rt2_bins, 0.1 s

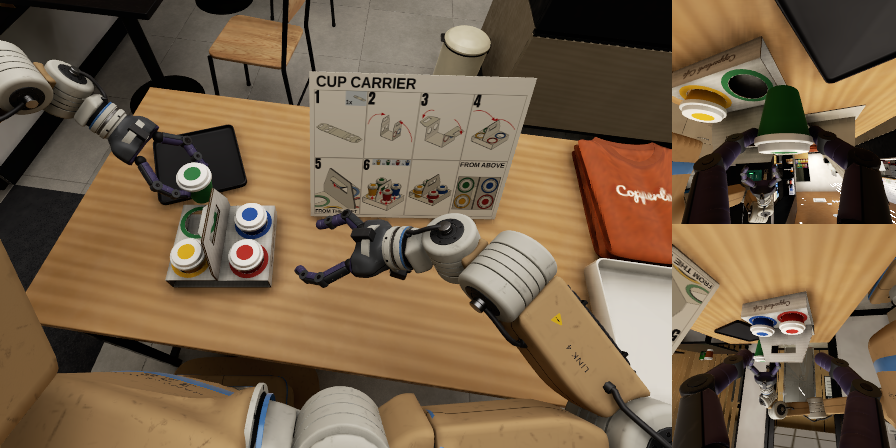R 314 -243 159, 28 76 -58, -94 34 0, 73, tips 0 -45 146, 0 44 146. L 477 1 123, -20 -69 -69, 96 -28 1, 55, tips 0 36 146, 0 -36 147. Base. Camera 66 -264 678, 49 -3 -87, 0 -100 3

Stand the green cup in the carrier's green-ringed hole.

0 127 123 131 128 128 128 107 128 128 128 128 128 128 118 129 127 128 128 116 173 128 128 128 128 128 128 128 128 128
